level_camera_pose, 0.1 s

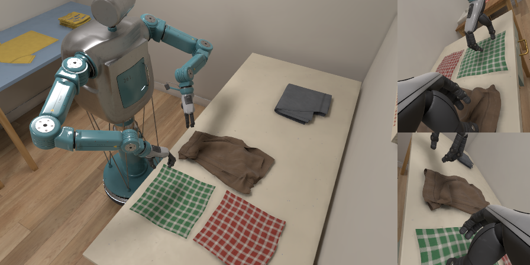R -156 970 773, 0 100 0, 97 0 26, 48, tips 15 15 124, 21 78 125, 4 79 125. L -48 931 1006, 0 100 0, -28 0 96, 36, tips 13 -20 124, 23 -72 128, 4 -71 126. Base. Camera 1852, 0 71 71, 100 0 0
R461742443500600500597500526048t500500500i500500500m500500500 L488733501500600500472500596036t500500500i500500500m500500500 B500500500

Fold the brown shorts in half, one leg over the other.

R461742443500600500597500526049i501500500 L487737496499600500484500599038t501500500i499499498m500499500
